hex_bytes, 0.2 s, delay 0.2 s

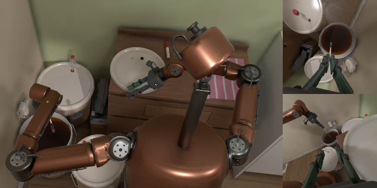R 96 1353 883, -74 67 -11, 10 27 96, 46. L -331 1526 826, 0 99 15, -100 0 -3, 5. Camera 2173, 9 84 54, 99 -11 0

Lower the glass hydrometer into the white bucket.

800800800800800800AAD8377FB932800800800FBA
